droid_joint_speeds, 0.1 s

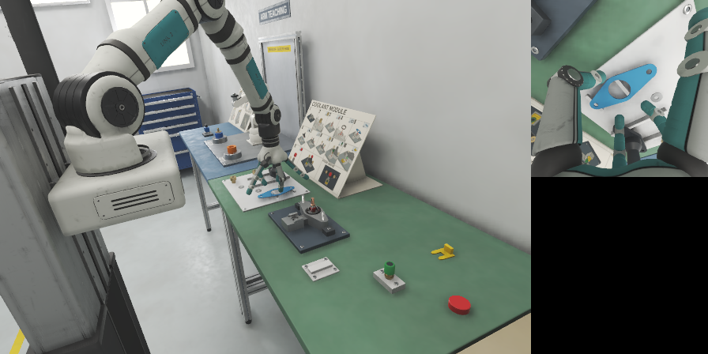R joints -38 53 97 0 30 -53, 489 338 43, 0 0 -100, -3 100 0, 74, tips 0 -45 147, 112 -37 129, 27 36 147, -27 36 147, -108 -35 133. Torso joints 831. Base. Camera 161 -628 515, 27 88 -40, 94 -33 -11

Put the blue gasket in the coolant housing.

[0.00, 0.17, -0.11, 0.02, -0.01, -0.03, 0.53, 0.000, 0.000, 0.000, 0.000, 0.000, 0.000, 0.000, 0.000, 0.000, 0.000, 0.000, 0.000, 0.000, 0.000, 0.000, 0.000, 0.000, 0.000, 0.00]
